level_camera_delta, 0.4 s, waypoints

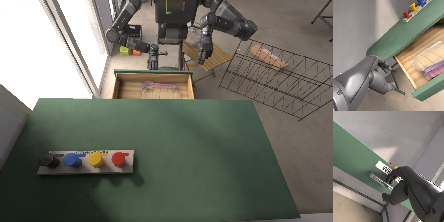R -38 808 852, 2 64 -77, 1 -77 -64, 35, tips 15 22 124, 23 72 125, 6 72 125, -10 40 66, -22 39 60. L 238 617 782, -2 98 -20, 5 21 98, 36, tips 15 -21 125, 24 -72 125, 6 -72 125, -10 -40 66, -21 -39 60. Base. Camera 1529, 5 83 55, 100 -6 0

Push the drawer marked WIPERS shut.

R500500500500500500485t500508500i500491500m500493500l500500500 L500500500500500500501t500500500i500499500m500500500r500500500l501500500 B500500500
